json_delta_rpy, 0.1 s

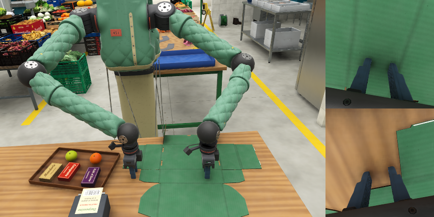R 797 60 12, 0 0 -100, -100 9 0, 30. L 826 375 15, 0 0 -100, -100 9 0, 30. Base. Camera 1626 214 778, -88 -1 -48, 2 100 -6

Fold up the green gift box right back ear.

{"left": {"position": {"x": 0.5, "y": 0.1, "z": -0.5}}}
